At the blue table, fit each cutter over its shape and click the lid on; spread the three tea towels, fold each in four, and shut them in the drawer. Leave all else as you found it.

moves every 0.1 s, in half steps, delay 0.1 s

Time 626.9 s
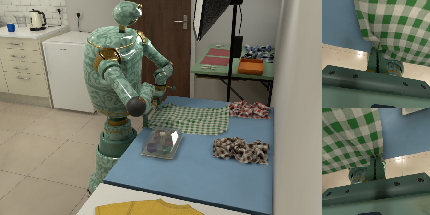C525 R473707644492600502467499406002e467642571 L493707703492600504467501406003e509662771

hold
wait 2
R500500500503500503500 L499500498500500504500
R500494500502500506500 L500494500501500506500
R501484497504500509500 L504484500504500509500
R500472496505500511500 L507474501505500511500
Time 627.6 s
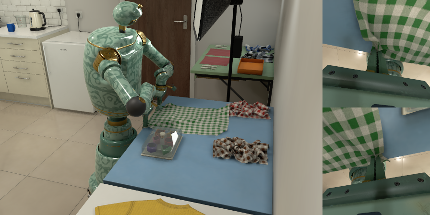C525 R473706644490599503467500406002e467642571 L493707703490599504467500406003e510661771

R502464495506500515500 L507466501505500515500
R502458495505500517500 L507460501505500517500
R505454496505500517500 L509454500505500517500
R505452496505500517500 L508452499505500517500
R505450496505500517500 L508452499507500517500e531466486
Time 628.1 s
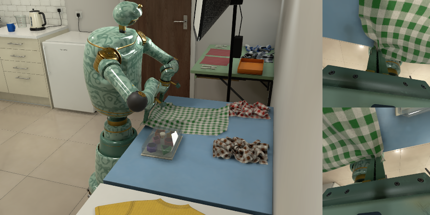C525 R474696643477597509467501406002e469633568 L495697703476597508467500406003e519653769

R507448497505500517500 L506450498507502517500
R507448497505500517500 L506448498505502517500
R507448497505500517500 L508446499505500517500
R507448497505500515500 L508448499506500515500
R506448498503500512500 L506448498505500511500e521464489
